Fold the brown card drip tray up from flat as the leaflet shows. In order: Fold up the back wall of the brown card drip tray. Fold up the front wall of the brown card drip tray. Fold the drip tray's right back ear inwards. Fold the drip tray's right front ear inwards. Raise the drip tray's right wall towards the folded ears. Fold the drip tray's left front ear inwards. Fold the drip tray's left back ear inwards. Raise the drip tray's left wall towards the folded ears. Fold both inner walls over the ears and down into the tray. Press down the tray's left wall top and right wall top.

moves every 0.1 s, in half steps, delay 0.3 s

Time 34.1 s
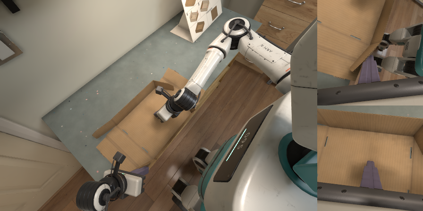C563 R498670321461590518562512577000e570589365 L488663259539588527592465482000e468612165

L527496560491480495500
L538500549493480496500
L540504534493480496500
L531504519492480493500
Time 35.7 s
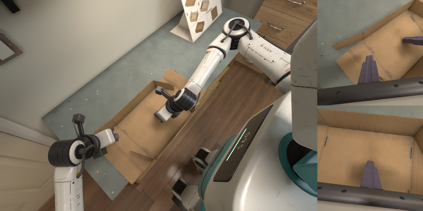C563 R498670321461590518562511577000e570589365 L454652291513591540589471535000e459617193

L431544564501482503500
L454572549501486503500
L477584526501490503500
L505552484500490500500
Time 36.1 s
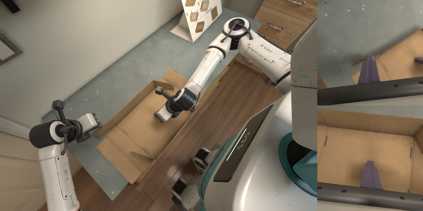C563 R498670321461590518562511577000e570589365 L436653304507591542585473545000e457615207

L531508449500490496500
L555482440500490496500
L574482451499490495500
L581484478499488495500
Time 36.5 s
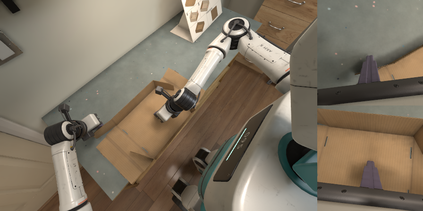C563 R498670321461590518562511577000e570589365 L433665305504591542581473552000e459619211

L581488502500488493500
L570492523498490492500
L553498536498492492500
L537500543500490493500
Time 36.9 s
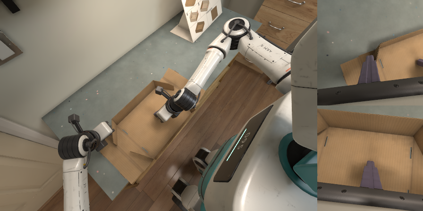C563 R498670321461590518562511577000e570589365 L449661297502590543575470559000e460620197

L525504543499490495500
L513504536499490495500
L501502517499490495510
L487502467490496489500
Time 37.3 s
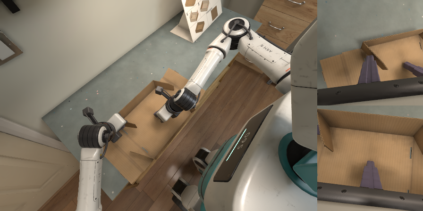C563 R498670321461590518562511577000e570589365 L460660304503591542569467565000e461623204

L474502419483502485520
L467502399479502488500e492484451
L468504397476502490524
L466506398476502497500
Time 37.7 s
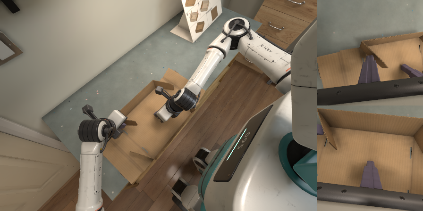C563 R498670321461590518562511577000e570589365 L459660302507593537563467570001e461623207

L461510397477502507516
L461512397475502511500
L462514400474500512515
L463520406477500512500
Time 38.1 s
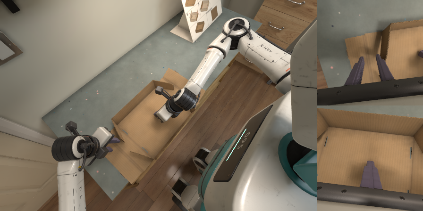C563 R498670321461590518562511577000e570589365 L452661279511597521563476574047e459619196

L467526415479500511500
L478536447489500507500
L493542484495500504500
L505534508497500501500
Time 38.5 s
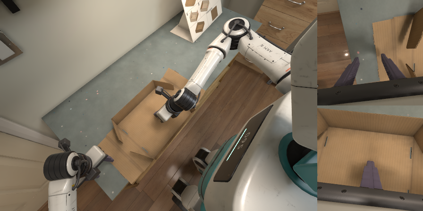C563 R498670321461590518562511577000e570589365 L444665257502600504565495576067e459614185

L513518517
L511506516
L511500513
L511480513
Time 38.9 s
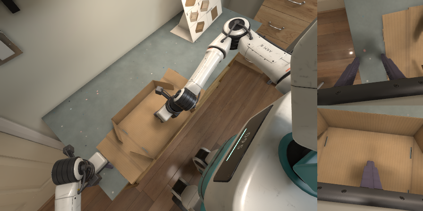C563 R498670321461590518562511577000e570589365 L443672254500600500565500576068e461614181

L510454515
L514442520e486476512
L515442521e481462512
L518444525e481456512
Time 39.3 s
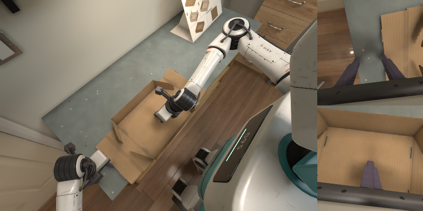C563 R498670322461590519562511577000e570589365 L444669255499600499564502577066e460615183

L522448530e482456517
L522458530e485462521
L517472522e490472513
L492508493e501488482
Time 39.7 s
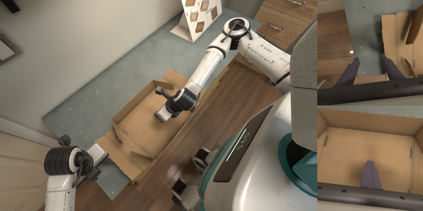C563 R498670322461590519562511577000e570589365 L447656258499600499564501576067e457607186

L468544467e511500458
L466572463
L474584473
L488574488
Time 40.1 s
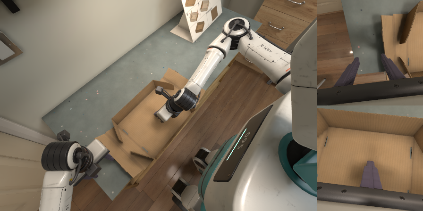C563 R498670322461590518562511577000e570589365 L447654258500600500565501576067e455601187

L498552499
L501526503
L499508502
hold
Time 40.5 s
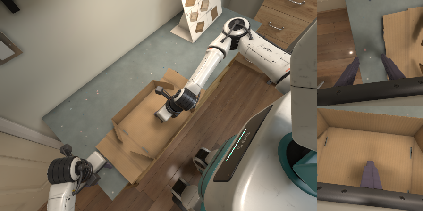C563 R498670322461590518562511577000e570589365 L443670253500600500565500576067e458604180

hold
L505502510
L513496522503500499500
L515474525515500495500
L519448530528500491500
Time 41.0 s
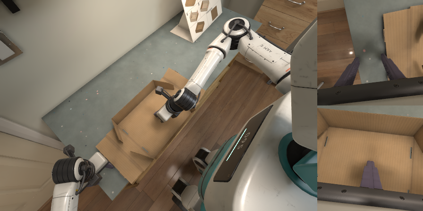C563 R498670322461590518562511577000e570589365 L443672254500600500565500576067e458606180

R501516498 L532436540535500488500
L544434555535500488500
L552438561535498493500
R501516498 L553442562532494498500
